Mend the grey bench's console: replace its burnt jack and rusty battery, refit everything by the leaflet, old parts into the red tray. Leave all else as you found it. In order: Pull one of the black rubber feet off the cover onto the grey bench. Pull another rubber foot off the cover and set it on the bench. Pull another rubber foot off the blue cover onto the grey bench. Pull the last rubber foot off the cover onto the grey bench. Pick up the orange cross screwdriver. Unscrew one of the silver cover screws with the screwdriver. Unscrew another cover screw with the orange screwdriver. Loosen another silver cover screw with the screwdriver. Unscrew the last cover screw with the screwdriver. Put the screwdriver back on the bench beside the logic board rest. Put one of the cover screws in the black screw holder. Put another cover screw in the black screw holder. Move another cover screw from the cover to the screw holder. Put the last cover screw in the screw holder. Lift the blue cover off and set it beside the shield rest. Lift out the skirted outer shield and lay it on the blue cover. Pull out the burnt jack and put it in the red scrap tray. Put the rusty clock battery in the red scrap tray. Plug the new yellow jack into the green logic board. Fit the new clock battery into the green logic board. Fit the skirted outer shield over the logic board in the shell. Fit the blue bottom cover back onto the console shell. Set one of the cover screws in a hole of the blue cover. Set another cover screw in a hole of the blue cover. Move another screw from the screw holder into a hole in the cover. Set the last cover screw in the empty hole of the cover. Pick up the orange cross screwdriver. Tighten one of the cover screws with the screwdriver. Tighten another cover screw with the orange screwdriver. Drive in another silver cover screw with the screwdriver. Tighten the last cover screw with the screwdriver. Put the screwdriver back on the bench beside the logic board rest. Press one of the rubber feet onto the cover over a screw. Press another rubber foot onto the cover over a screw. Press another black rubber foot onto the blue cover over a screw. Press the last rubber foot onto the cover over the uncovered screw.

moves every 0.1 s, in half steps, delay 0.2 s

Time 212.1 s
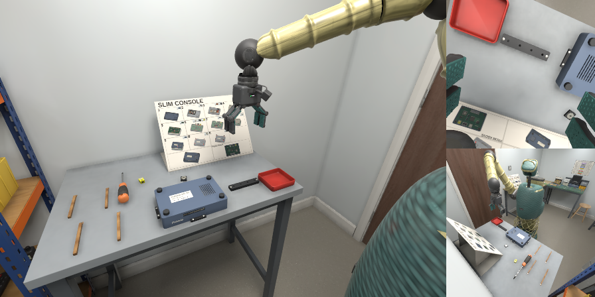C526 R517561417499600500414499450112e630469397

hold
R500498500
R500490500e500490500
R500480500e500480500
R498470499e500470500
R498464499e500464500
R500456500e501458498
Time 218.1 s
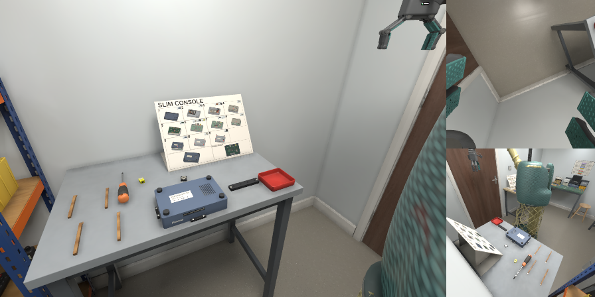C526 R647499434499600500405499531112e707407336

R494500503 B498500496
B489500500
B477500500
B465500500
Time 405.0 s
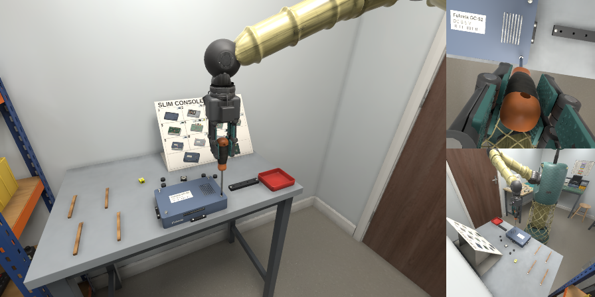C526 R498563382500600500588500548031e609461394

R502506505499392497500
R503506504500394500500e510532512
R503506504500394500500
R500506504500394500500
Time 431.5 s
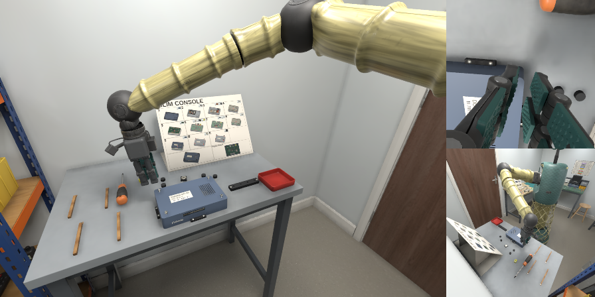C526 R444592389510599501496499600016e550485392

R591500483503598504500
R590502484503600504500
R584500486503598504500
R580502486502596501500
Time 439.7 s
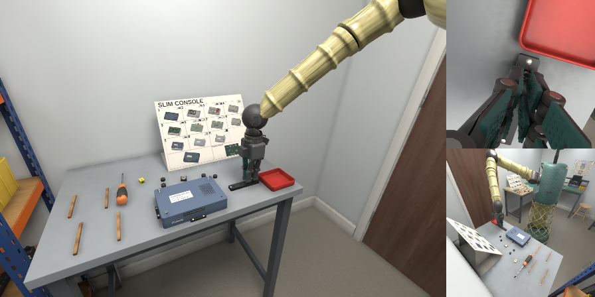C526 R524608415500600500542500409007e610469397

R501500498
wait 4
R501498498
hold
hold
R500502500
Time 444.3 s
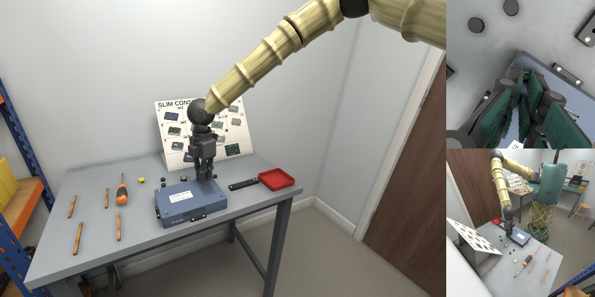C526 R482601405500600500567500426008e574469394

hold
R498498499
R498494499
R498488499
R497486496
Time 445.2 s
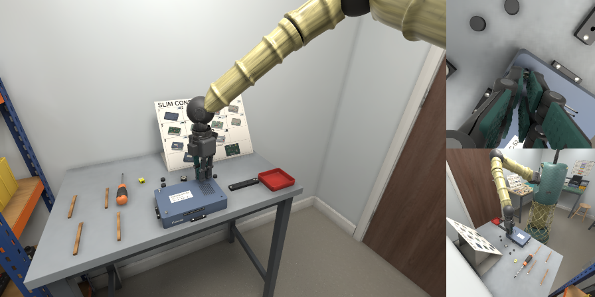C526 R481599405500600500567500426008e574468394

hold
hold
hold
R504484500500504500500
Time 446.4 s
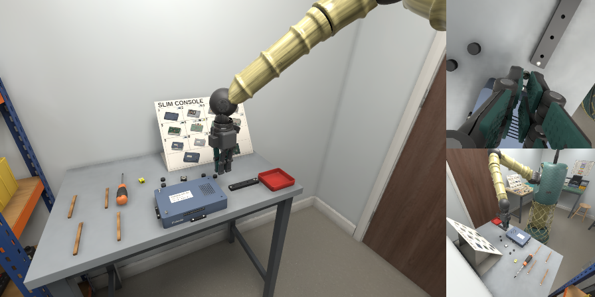C526 R504596409499600500552501415008e598462395

R536550505499514497500
R516532504501508498500
R504510500
R499498497
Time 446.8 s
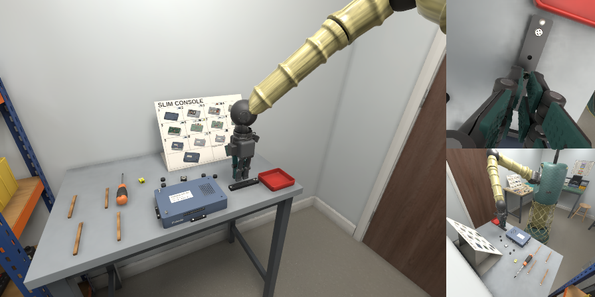C526 R516606411500600500543500410008e601466396

hold
R500500500
R505502503
R512502504
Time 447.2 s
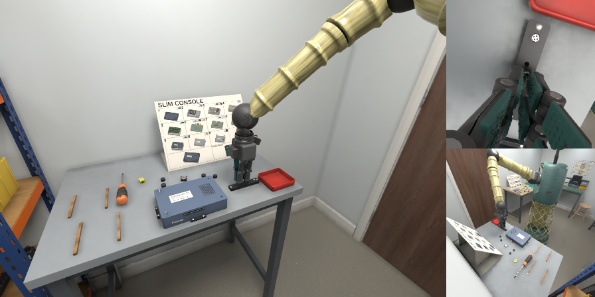C526 R516606411500600500542500409008e601466396

R510504503
R504506502
R500508500
R498506499
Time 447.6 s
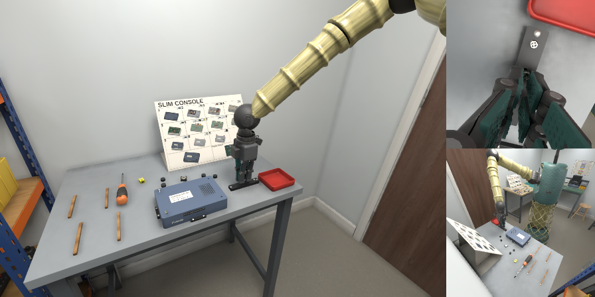C526 R518607412500600500542500409008e602466396

hold
hold
R501504498
R501506498500500500509
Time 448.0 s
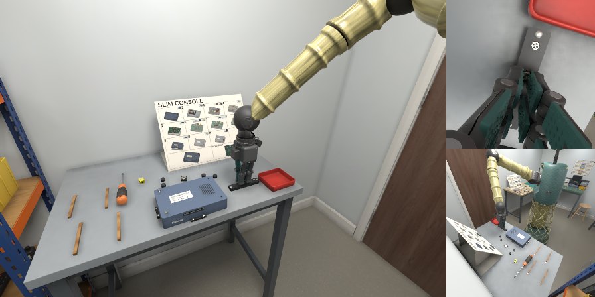C526 R518608412500600500542500409008e602467396

hold
R498500499
hold
R498496499
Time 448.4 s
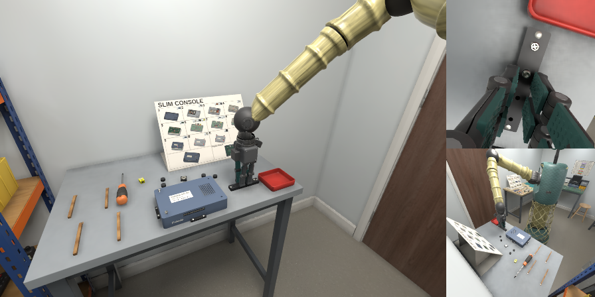C526 R518609412500600500542500409017e601467397

R500478500
R498458499
R491436495500494500500
R476428490500488500500
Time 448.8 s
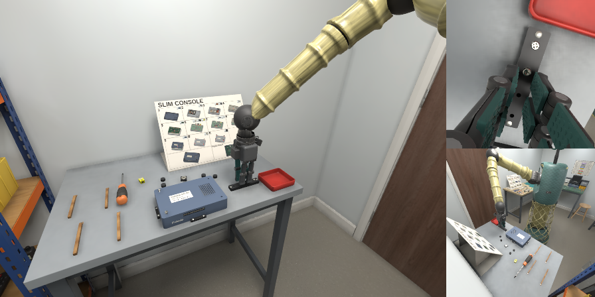C526 R517605412500600500542500409017e603465396

R442444481500484500500
R408466469500482500500
R390482464498482499500
R388488463500484500500e407502496
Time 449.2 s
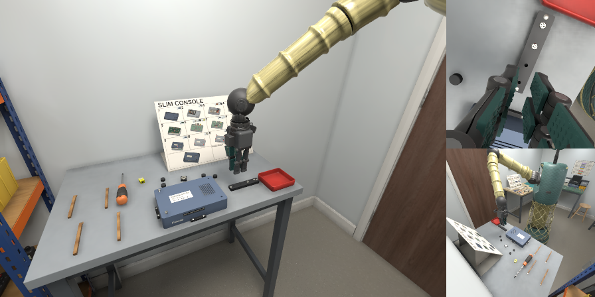C526 R506593408500600500552500415017e598460393

R391492462500484500500e405508495
R391496462500486500500e404510490
R388500463500486500500
R389502462501486503500
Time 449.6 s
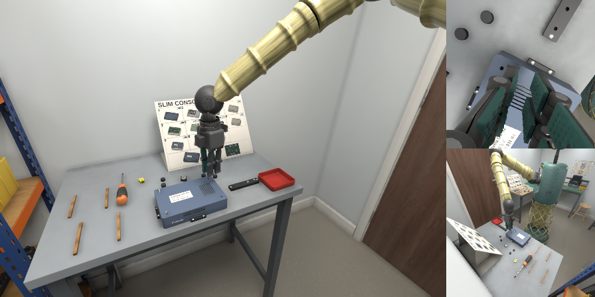C526 R482591400501600500562500421017e577461392

R389504462501486503500
R394506464499486502500
R401510468500486500500
R415514473502486501500
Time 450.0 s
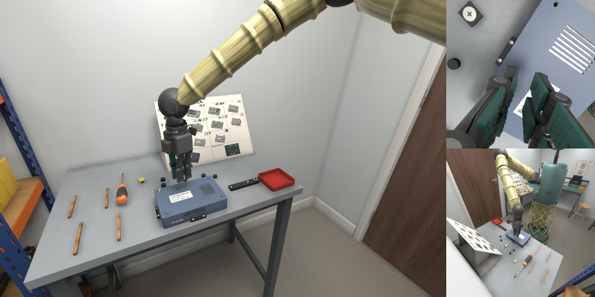C526 R459592392501600500570499428017e556466388

R435522477501488503500
R455524483499492502500
R477518492
hold
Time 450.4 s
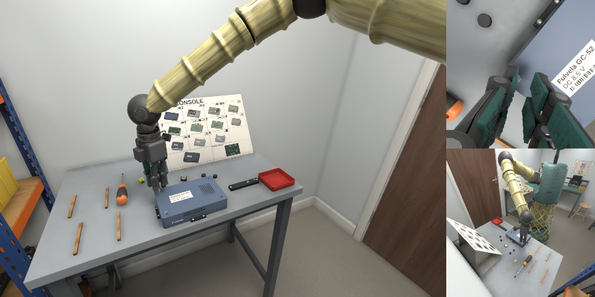C526 R445596387501600500575500434017e545470384

hold
hold
hold
hold
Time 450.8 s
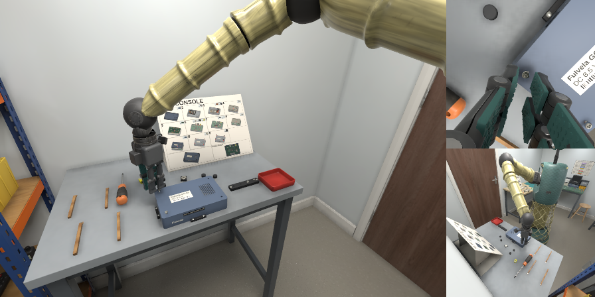C526 R443597387500600500576500435017e542473384

hold
R502500501
hold
hold
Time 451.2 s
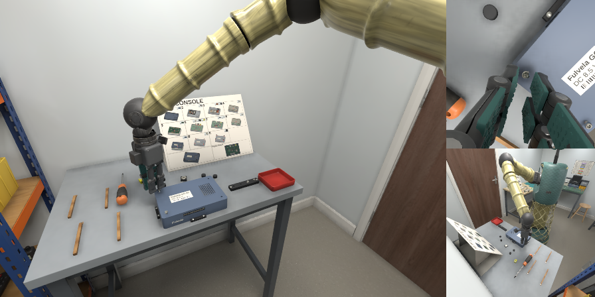C526 R443597387500600500576500435017e542473384

hold
R497512494
R494522490
R496520491
R499510497
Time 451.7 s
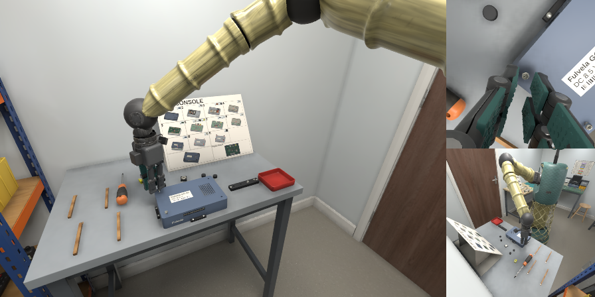C526 R443599386500600500576500435017e541474384

R500504500
hold
hold
R500498500502500501490
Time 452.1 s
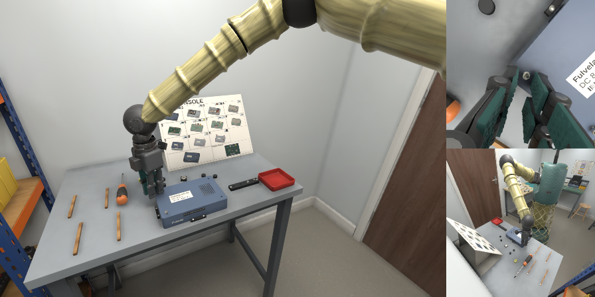C526 R442602386500600500576500435017e540475384

R501498498
R501498498500500500500
hold
hold
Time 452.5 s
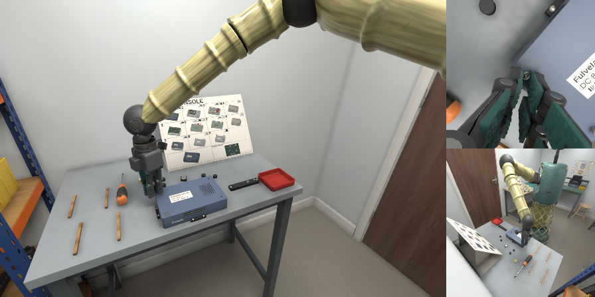C526 R442601386500600500576500435008e540475384

R500494500500500500497
R498488499
R497490496
R497496494
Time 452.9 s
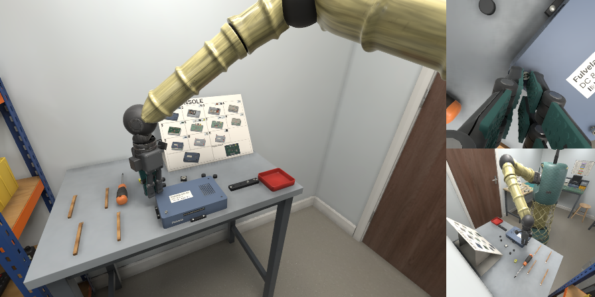C526 R442601386500600500576500435007e541474384

R495498493
R495498493
hold
hold
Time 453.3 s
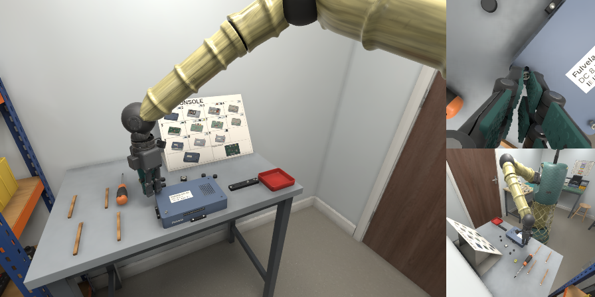C526 R441600385500600500576500435007e540474383

hold
R504486502500504500500
R512472504500508500500
R537470511500512500500
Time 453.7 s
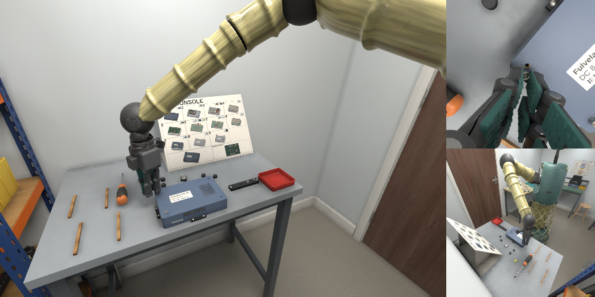C526 R442599384500600500575500434007e540473383

R564478520500516500500
R588486531500516500500
R603492536500516500500
R610496536500514500500
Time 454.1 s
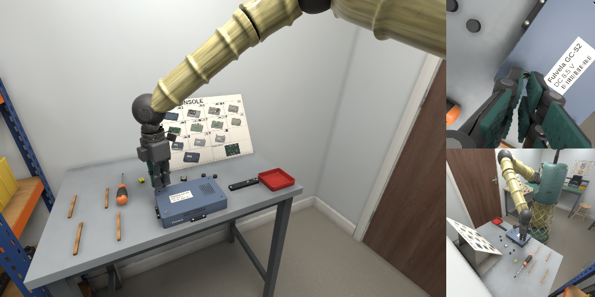C526 R454594389500600500568500426007e552466386

R610500536500514500500
R610506536499514497500
R609510538499514497500
R609516538501514498500
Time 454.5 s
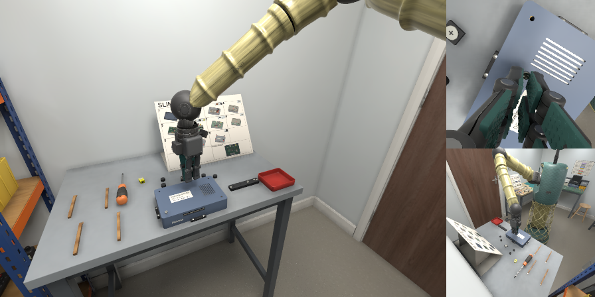C526 R475594396499600500560501420007e567462390

R606520536500514500500
R595526530500514500500
R579534526499514497500
R558540519499514497500
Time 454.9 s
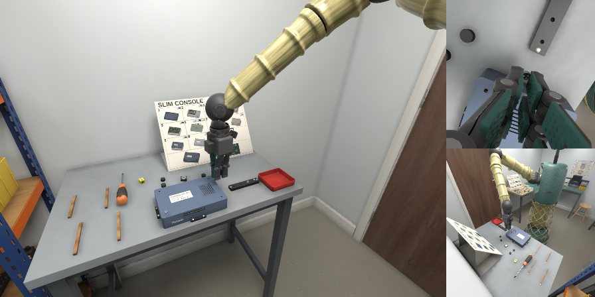C526 R500599404499600500550501414007e590462394

R537542511501514498500
R518526505
Re503508504
hold
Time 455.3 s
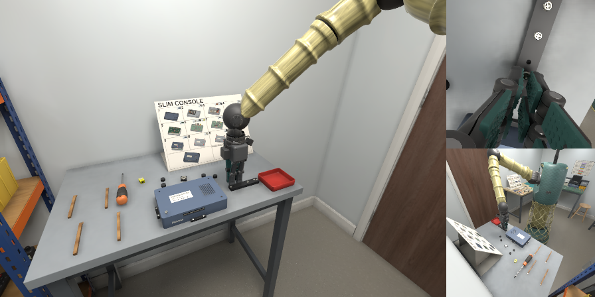C526 R509607408500600500543500410007e594465395

hold
R500500500500500500500
hold
R503500499
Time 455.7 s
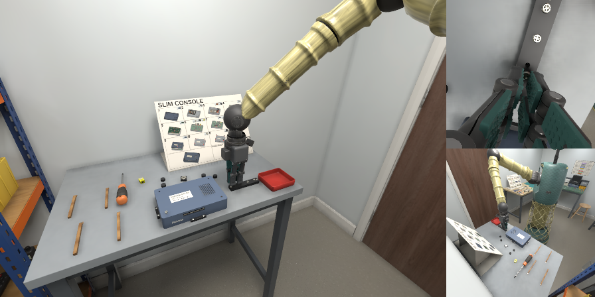C526 R509607408500600500542500409007e594465396

R510500503
R512504504
R506506501
R500506500
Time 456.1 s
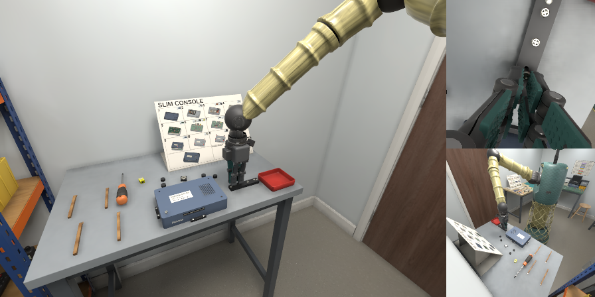C526 R511607408500600500542500409007e596466396

R498506499
R498506499
hold
hold
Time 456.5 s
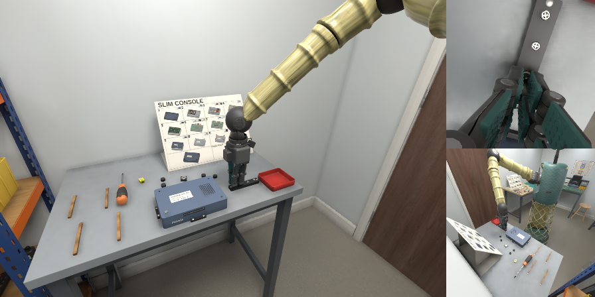C526 R511609409500600500543500409007e595466396

hold
hold
hold
R499498497
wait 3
R500502500
R500504500500500500509
hold
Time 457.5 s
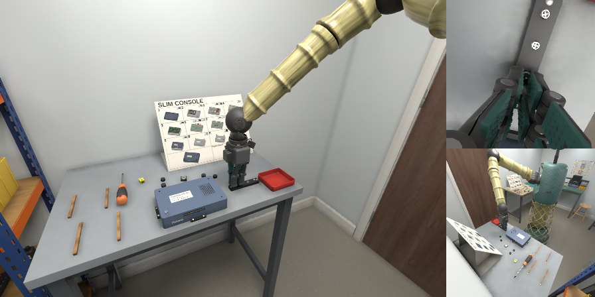C526 R511609408500600500542500409007e595467396

hold
R499500497
R499496497
R500476500
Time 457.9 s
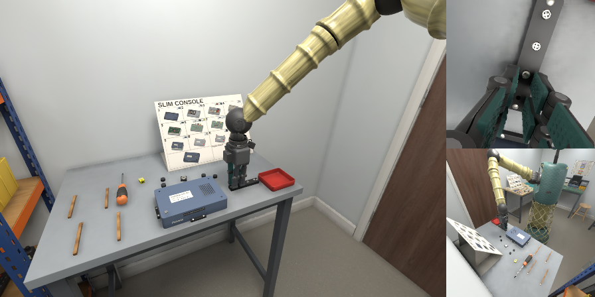C526 R511609408500600500542500409016e595467396

R498454499500498500500
R488434489500490500500
R473426474500478500500
R444442452500472500500
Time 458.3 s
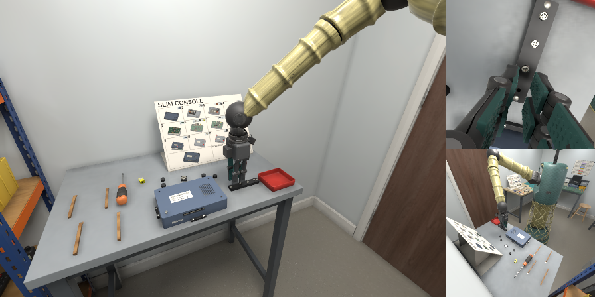C526 R510601408500600500545500411016e598463395

R418468432500470500500
R406484421501470498500
R404490417501474498500
R405494418500476500500
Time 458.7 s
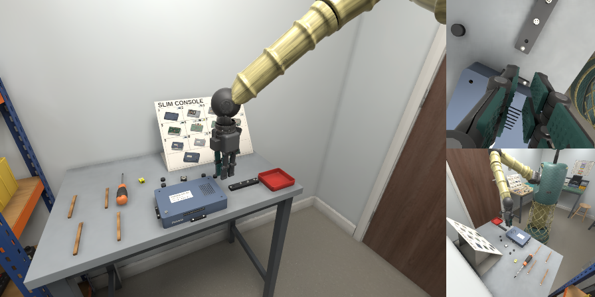C526 R497592397500600500561501421016e592458392

R406498421497476501500
R406504421497476501500
R406508421499476502500
R413510425499474502500
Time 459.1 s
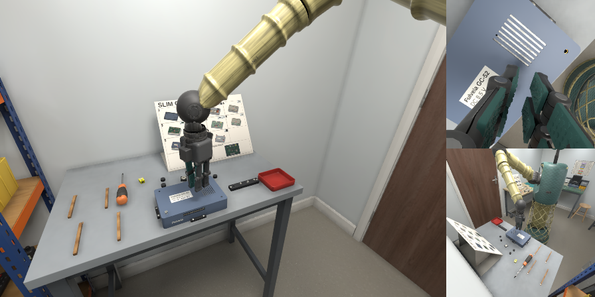C526 R475592377501600500577500436016e566457387

R425512433499474502500
R442522451499480502500
R459528467499488502500
R478520482499494502500
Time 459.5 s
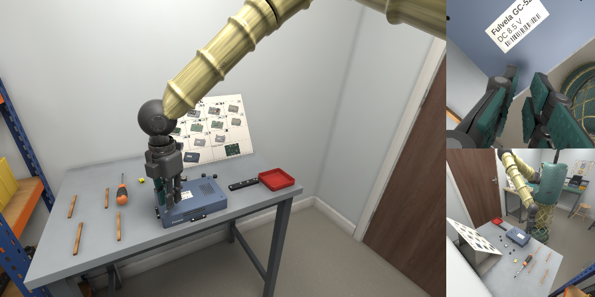C526 R458595363500600500587500450016e549461382

hold
hold
hold
hold
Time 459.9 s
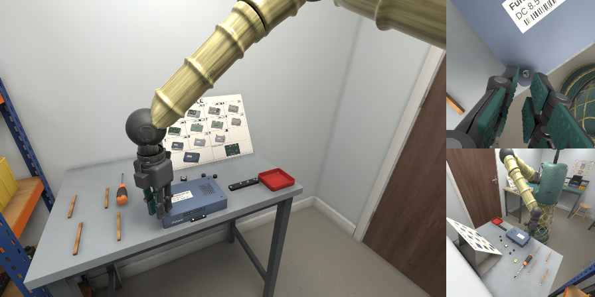C526 R455597361500600500588500453016e545463381

hold
R500510496
R499520493
R498522495
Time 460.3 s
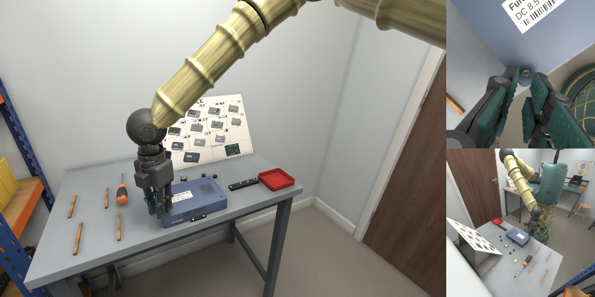C526 R455598361500600500588500452016e545463381

R497512496
R501504498
hold
R500500500
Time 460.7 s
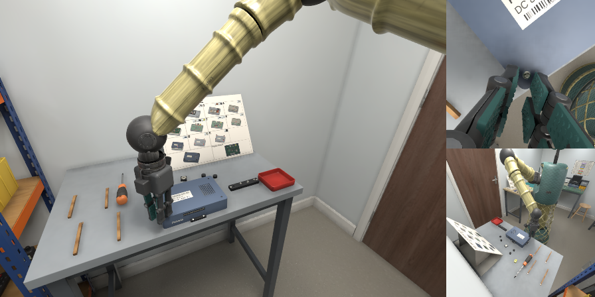C526 R455601360500600500588500452016e543465381

R498500499500500500491
hold
hold
R500498500500500500497
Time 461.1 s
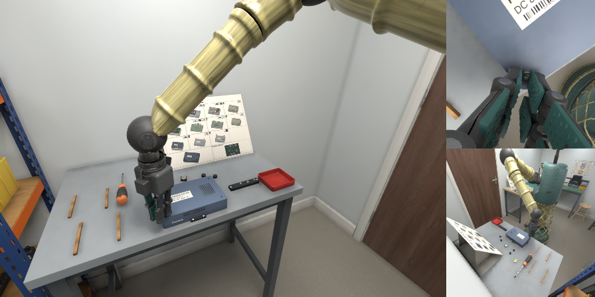C526 R455601360500600500588500452008e543465381

hold
R500494500
R501490498
R497490496
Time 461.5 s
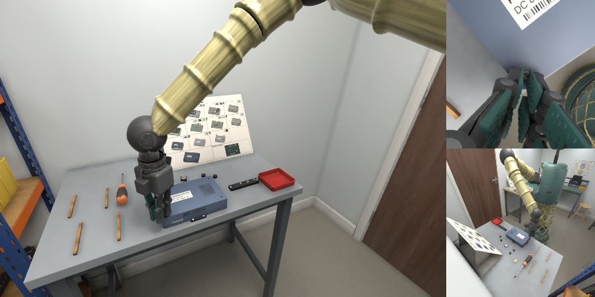C526 R455601360500600500588500452007e543465381

R497494494
R495498493
R497500494
R498500495
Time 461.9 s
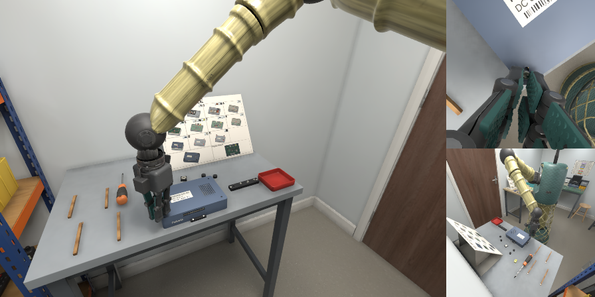C526 R455600359500600500588500452007e543464381

hold
hold
hold
R504484505500506500500
R513470514501514498500
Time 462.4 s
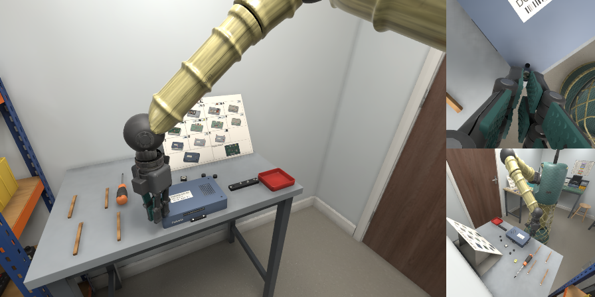C526 R454600358500600500588500452007e543464380

R535468532502522501500
R556478552500526500500
R575486572500526500500
R587494583500526500500
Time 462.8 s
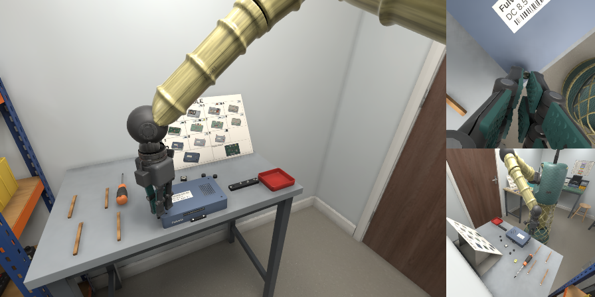C526 R460594363499600500582501442007e551459382

R590500586501526498500e593502534
R590506586501524498500e592506531
R590516586500524500500
R588522585500524500500
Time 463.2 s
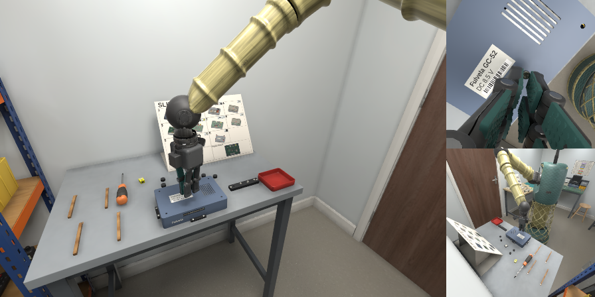C526 R478594381500600500569500427007e571458389

R581528577501526498500
R569534566501526498500
R550542547501524498500
R532544529501522498500
